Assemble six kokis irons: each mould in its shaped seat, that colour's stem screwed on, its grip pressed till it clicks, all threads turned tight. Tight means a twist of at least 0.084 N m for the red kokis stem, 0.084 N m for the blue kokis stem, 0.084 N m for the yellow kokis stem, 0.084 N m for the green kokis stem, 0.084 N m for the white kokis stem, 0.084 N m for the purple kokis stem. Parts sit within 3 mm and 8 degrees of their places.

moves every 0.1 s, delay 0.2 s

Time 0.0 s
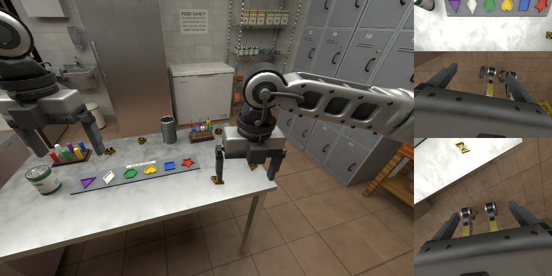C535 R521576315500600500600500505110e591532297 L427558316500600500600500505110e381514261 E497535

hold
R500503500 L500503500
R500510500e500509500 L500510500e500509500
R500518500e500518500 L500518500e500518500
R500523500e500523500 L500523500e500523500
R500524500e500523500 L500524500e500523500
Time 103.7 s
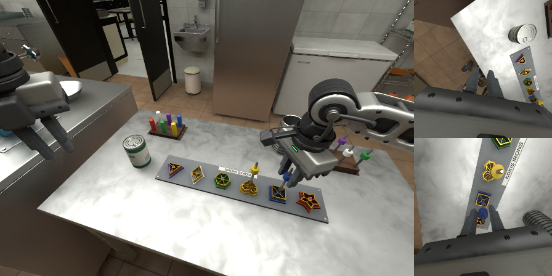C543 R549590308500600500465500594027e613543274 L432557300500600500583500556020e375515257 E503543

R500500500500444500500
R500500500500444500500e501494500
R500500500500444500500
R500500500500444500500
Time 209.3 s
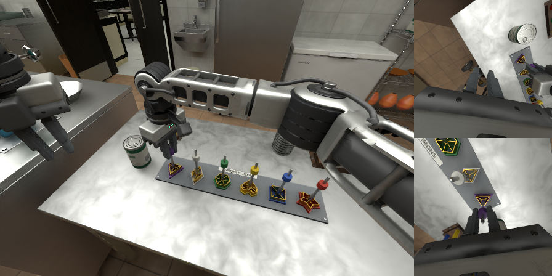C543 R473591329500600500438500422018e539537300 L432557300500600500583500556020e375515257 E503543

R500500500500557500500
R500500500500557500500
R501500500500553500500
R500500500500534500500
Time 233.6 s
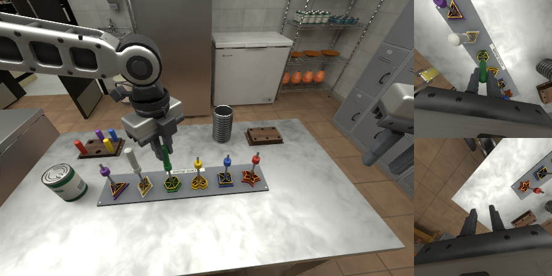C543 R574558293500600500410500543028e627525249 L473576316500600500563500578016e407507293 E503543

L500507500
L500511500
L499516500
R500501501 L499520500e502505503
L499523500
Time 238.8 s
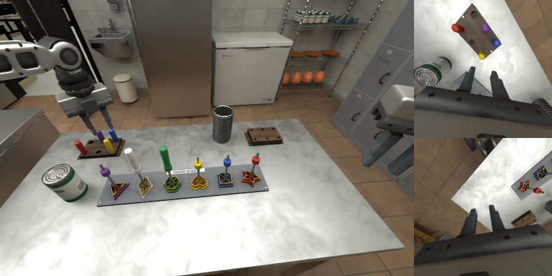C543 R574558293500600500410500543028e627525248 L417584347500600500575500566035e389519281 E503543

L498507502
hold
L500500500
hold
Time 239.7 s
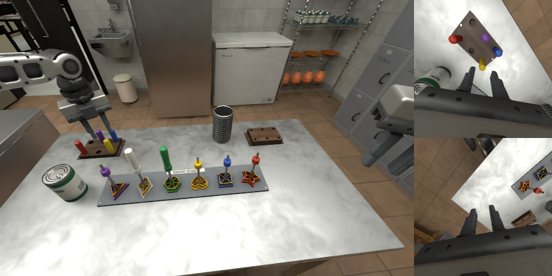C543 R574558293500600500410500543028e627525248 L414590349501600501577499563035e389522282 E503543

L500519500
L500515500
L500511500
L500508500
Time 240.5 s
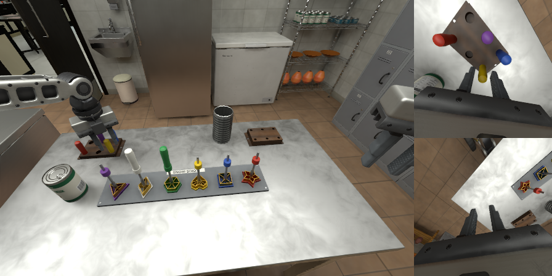C543 R574559293500600500410500543028e627525248 L414603349500600500577500564035e390526284 E503543

L500500500
hold
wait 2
L500491500
L500480500
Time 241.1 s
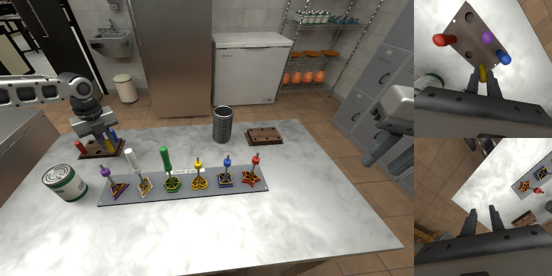C543 R574559293500600500410500543028e627525248 L414603349500600500577500564017e390526284 E503543

L502466499
L506459497
L517457493e500481496
L529461488e503481499
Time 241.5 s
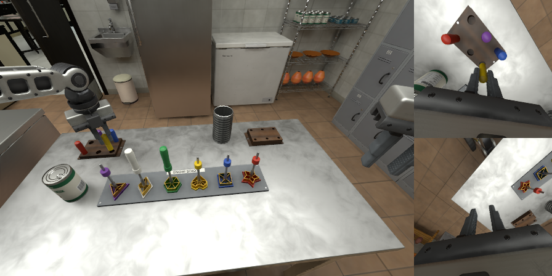C543 R574559293500600500410500543028e627525248 L415595348500600501577500564017e389523283 E503543

L539469484e505483501
L544477483e508485504
L547483482
L548487481
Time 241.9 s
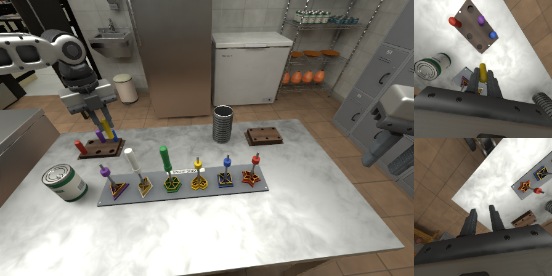C543 R574558293500600500410500543028e627525248 L426578344499600501577500564017e390516282 E503543

L549489480
L549489480
L549490480e521488513
L549490481e524486513
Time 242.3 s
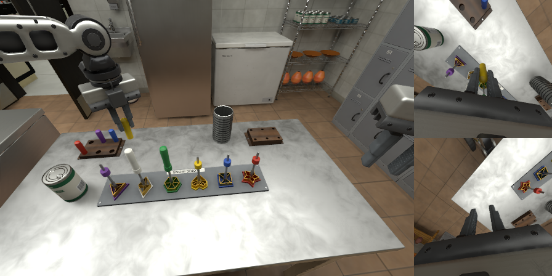C543 R574558293500600500410500543028e627525248 L446572336499600501577500564017e395511285 E503543

L549490481e527486513
L549489481e529487513
L548489480e531489513
L546490481e532489511
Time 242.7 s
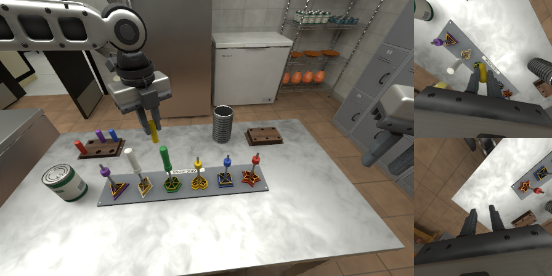C543 R574558293500600500410500543028e627525248 L468567328499600501577500564017e406505291 E503543

L541493484e531491509
L534496487e526493507
L522502491
L512507495
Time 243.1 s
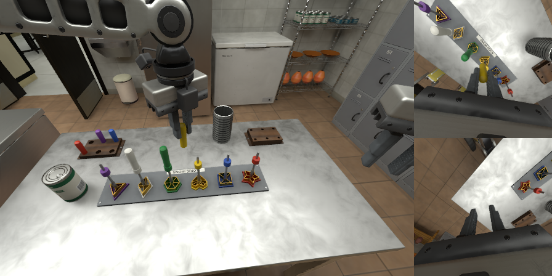C543 R574558293500600500410500543028e627525248 L487563320499600500577500564017e420500296 E503543

L504507498
L501503500
hold
hold
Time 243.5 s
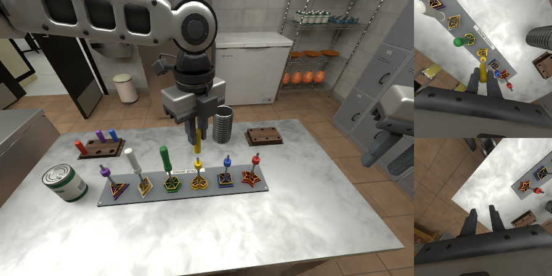C543 R574559293500600500410500543028e627525248 L494565317500600500577500564017e425501298 E503543

hold
hold
L500507501
L499514502
L499518501
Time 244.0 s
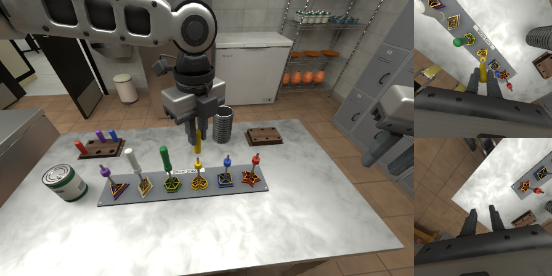C543 R574559293500600500410500543028e627525248 L494565317500600500577500564017e425501298 E503543

L500516500
L500514500
L500513500
L500510500
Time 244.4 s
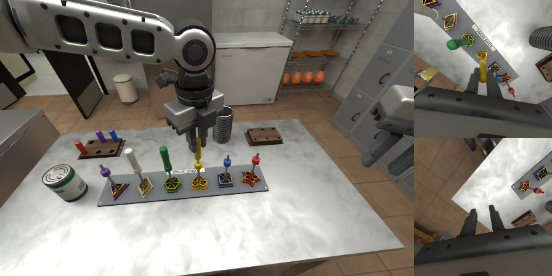C543 R574559293500600500410500543028e627525248 L493573318500600500577500564017e425504300 E503543

L500508500
L500506500
L500504500
hold
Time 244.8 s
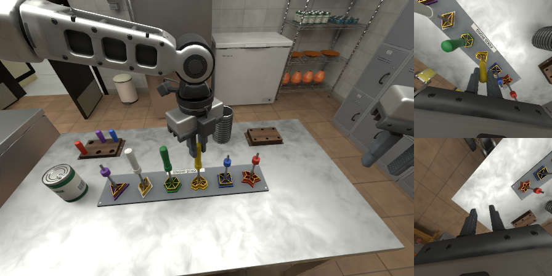C543 R574559293500600500410500543028e627525248 L493577318500600500577500564017e425506300 E503543

hold
L500507500
L500511500
L499516500
L499520500
L499523500
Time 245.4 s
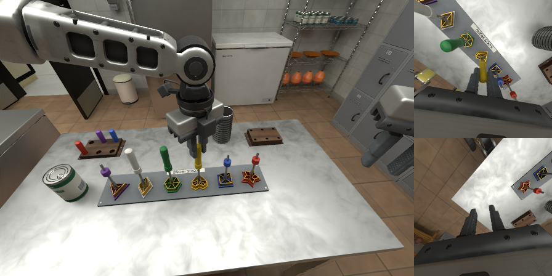C543 R574559294500600500410500543028e627525249 L494577318500600501577500564017e425507301 E503543

L499526500e503508503
L500501502500500500500
hold
hold
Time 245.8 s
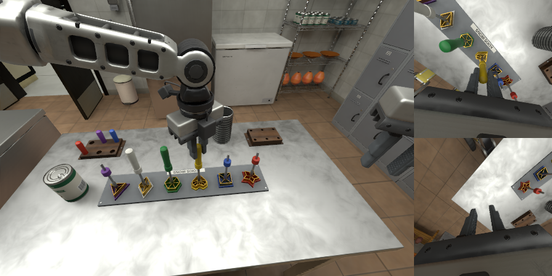C542 R574559294500600501410500543028e627525249 L494578318500600501577499564017e426507302 E503543

hold
hold
L500498500500500499500
L500497499499500499500
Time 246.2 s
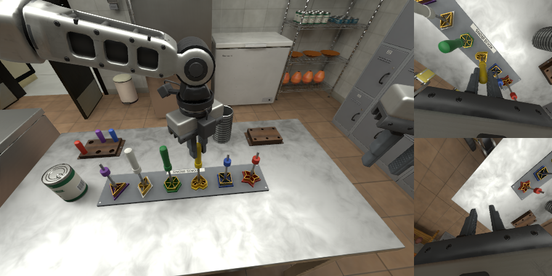C543 R574558293500600500410500543028e627525249 L493577318500600501577500564017e426506301 E503543

hold
hold
hold
L500500499
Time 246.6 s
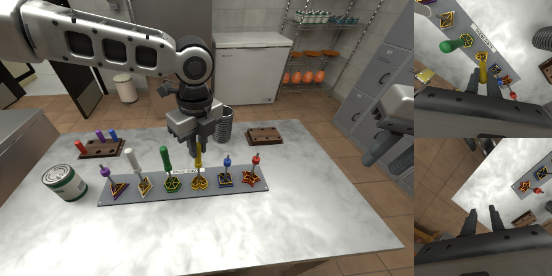C543 R574558293500600500410500543028e627525248 L493577318500600500577500564017e425506300 E503543

L500501499
L500502499
L500502499499500500513
hold
L500499500
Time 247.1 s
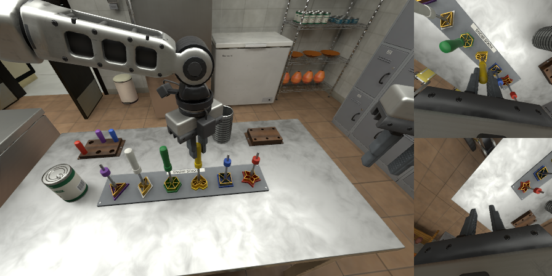C543 R574558293500600500410500543028e627525248 L493577318500600501577499564017e425506300 E503543

L500491501
L500481501
L499468500
L496460502500500500505
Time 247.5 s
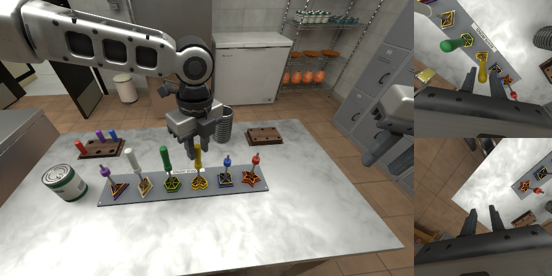C543 R574558293500600500410500543028e627525248 L493576318500600500577500564030e425506300 E503543

L484462509
L471471516500499500500
L461488521500498500500
L457503524500497500500
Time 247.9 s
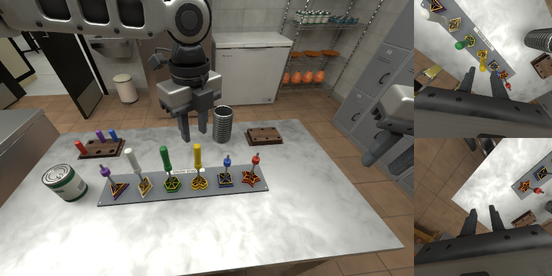C543 R574558293500600500410500543028e626525249 L490561319500600500577500564035e422501297 E503543

L455514525500497500500e473511492
L455517525500497501500
L456518524500497501500
R500501500 L457519525500497500500
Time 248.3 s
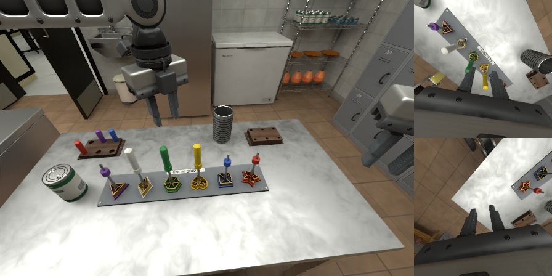C543 R574559293500600500410500543028e627525248 L473560329501600500575499566035e410504293 E503543

L457519525500497500500
L457519524500497500500e486512494
L457519524501497500500e489510495
L457518524501497500500e491512497
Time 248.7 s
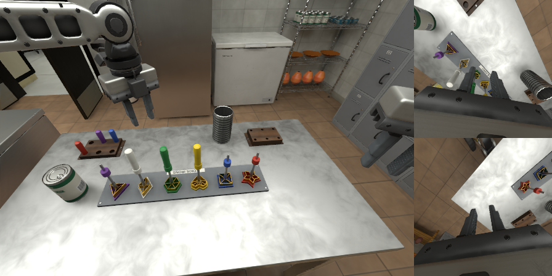C543 R574559293500600500410500543028e627525248 L454568340501600499572500570035e401510290 E503543

L456518524500497501500e494513499
L457518525500497501500e497512500
L458519524501497500500e499511502
L459518523501497500500
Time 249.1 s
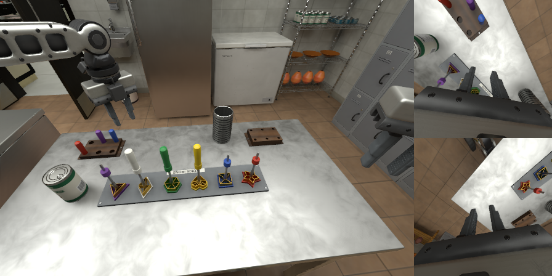C543 R574559293500600500410500543028e627525248 L435576350501600500568500573035e397515289 E503543

L464517520500497500500
L473516516500498501500
L483515510500498501500
L492513505501498500500
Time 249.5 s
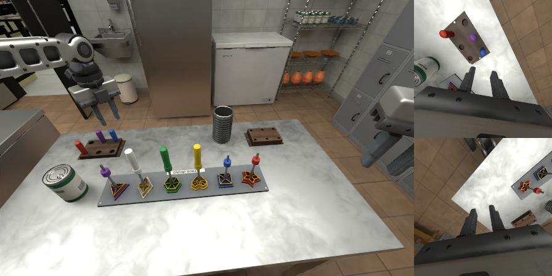C543 R574559293500600500410500543028e627525248 L418584359501600500565500576035e398521291 E503543

L498508502
hold
L500499500
hold
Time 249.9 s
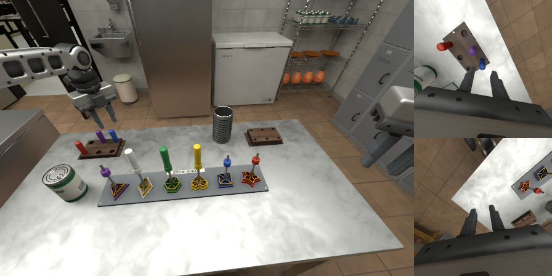C543 R574559293500600500410500543028e627525248 L413590362501600500563499577035e399524292 E503543

hold
hold
L500508499
L500517499499500501500
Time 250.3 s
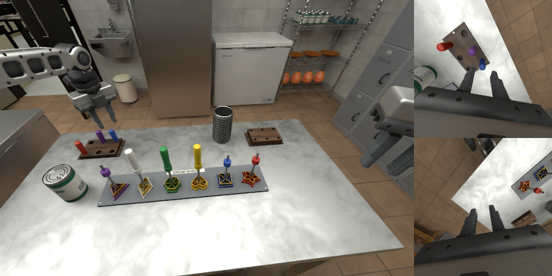C543 R574559293500600500410500543028e627525248 L413589362501600500563499577035e399524292 E503543

L500522499
L501522500
L500519500
L500515500
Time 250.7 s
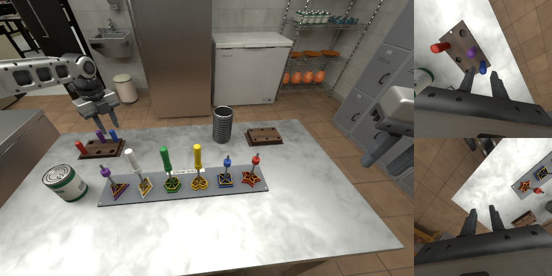C543 R574559293500600500410500543028e627525248 L413596362500600500563501577035e400527292 E503543

L500510500
L500507500e502500501
hold
hold
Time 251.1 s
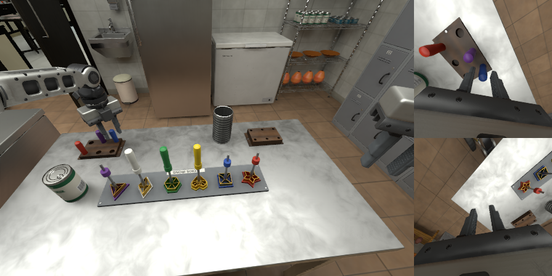C543 R574559293500600500410500543028e627525248 L413602362500600500563501577035e400530293 E503543

hold
L500500500500500500465
hold
hold
hold
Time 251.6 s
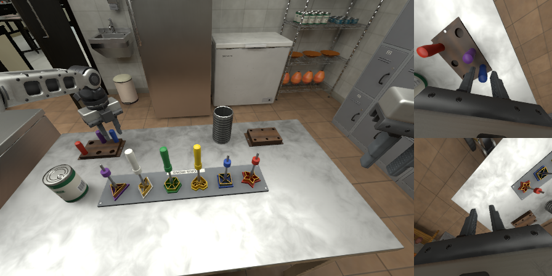C543 R574559293500600500410500543028e627525248 L413603362500600500563501577023e401530293 E503543

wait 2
L500491500
L500480500
L502466500
L506459497
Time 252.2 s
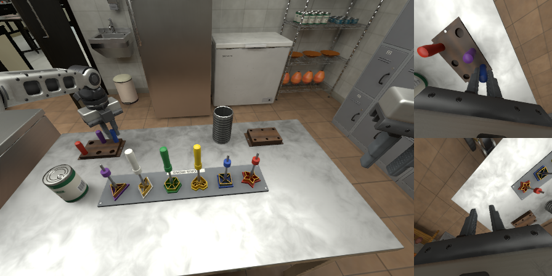C543 R574559293500600500410500543028e627525248 L413602362500600499563501577016e401529293 E503543

L518457492
L530462487e497478493
L539471484e501479496
L544479481
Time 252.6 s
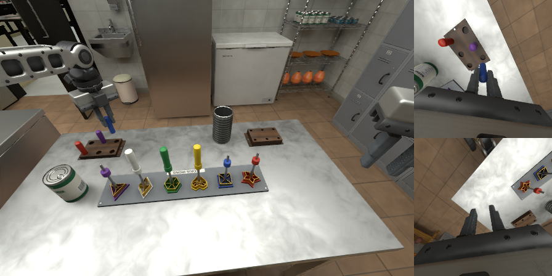C543 R574559293500600500410500543028e627525248 L417586360500600500563500577016e399522291 E503543

L547486480
L549489479
L549491479
L549491479e514488506
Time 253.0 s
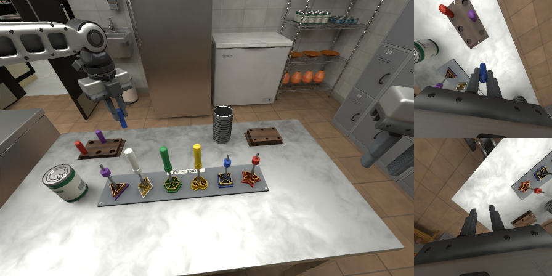C543 R574559293500600500410500543028e627525248 L435576353499600500563501577016e399515290 E503543

L549492479
L549492480
L549492480
L549491479
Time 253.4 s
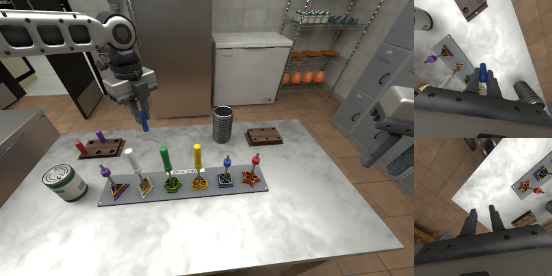C543 R574559293500600500410500543028e627525248 L456572344499600500563501577016e405510293 E503543

L549491479e528488509
L549491479
L548492479
L548492479
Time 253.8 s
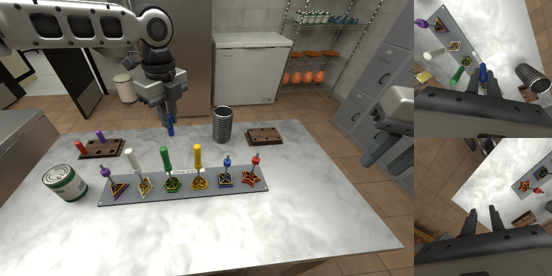C543 R574559293500600500410500543028e627525248 L477568335499600500563501577016e416507297 E503543

L548492480
L547492481e537491503
L541494483
L533497486
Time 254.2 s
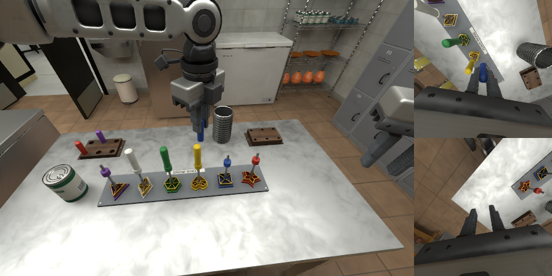C543 R574559293500600500410500543028e627525248 L498565326499600500563501577016e431504301 E503543

L522504490
L512508495
L504507498
hold
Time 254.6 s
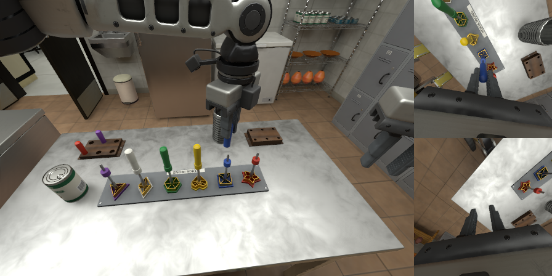C543 R574559293500600500410500543028e627525248 L512564320499600500563501577016e443502301 E503543

hold
hold
L499507501
L499514501
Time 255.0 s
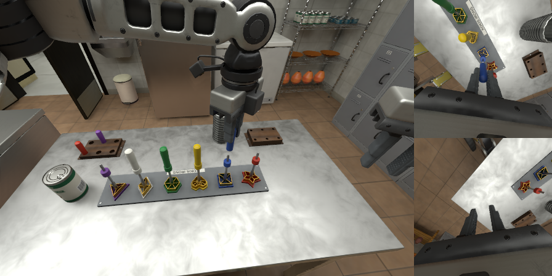C543 R574559293500600500410500543028e627525248 L513565319500600500563501577016e444503302 E503543

L499518500
L500517500
L500515500
L500513500
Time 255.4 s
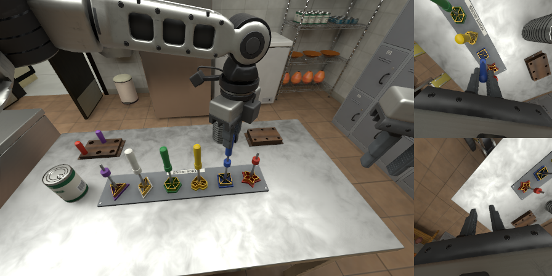C543 R574559293500600500410500543028e627525248 L513571320500600499563501577016e444505303 E503543

L500510500
L500508500
L500506500e502500500
L500504500
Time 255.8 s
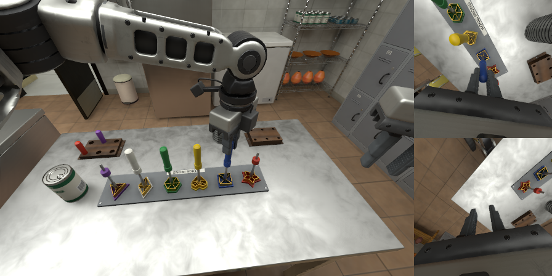C543 R574559293500600500410500543028e627525248 L513576320500600499563501577016e444508304 E503543

hold
hold
L500507500
L500511500
L500516500500500500500
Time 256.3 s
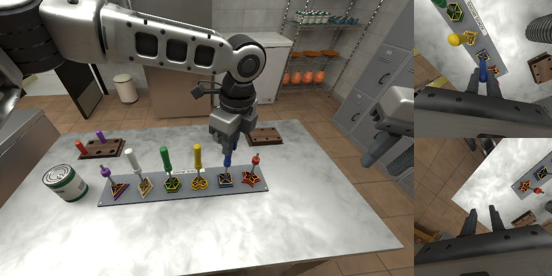C543 R574559293500600500410500543028e627525248 L513577320500600500563500577016e445508304 E503543

L500520500
L499523500
L499526500
hold
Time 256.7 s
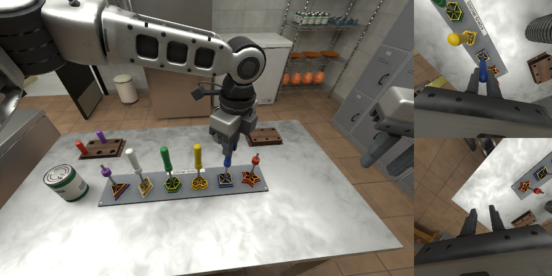C542 R574559294500600501410500543028e627525249 L513578320500600501563500578016e445508304 E503543

L501501502
hold
L500502501500500500500
L500502500
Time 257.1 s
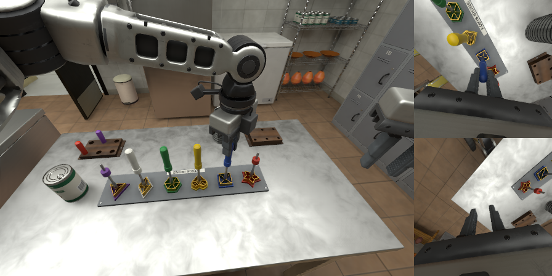C543 R574559293500600500410500543028e627525248 L513577320500600499563501577016e444508304 E503543

hold
hold
L500501500
L499499500
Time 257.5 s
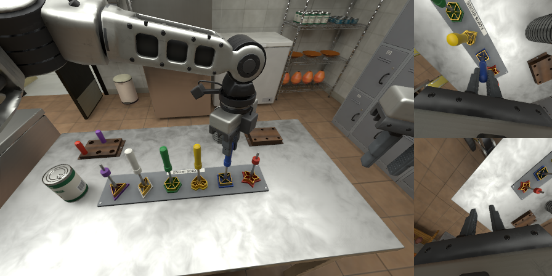C543 R574559293500600500410500543028e627525248 L513577320500600500563500578016e444508304 E503543

L499499500501500499500
hold
hold
hold
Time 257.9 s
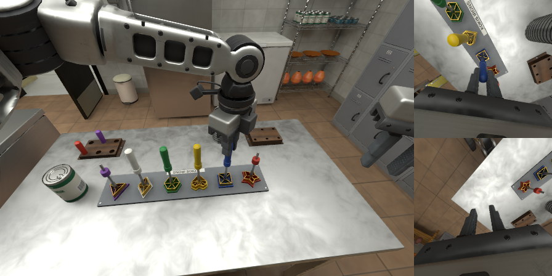C543 R574559293500600500410500543028e627525248 L513577320501600500563499578016e444508304 E503543

L501497501
hold
L500497500
hold
hold
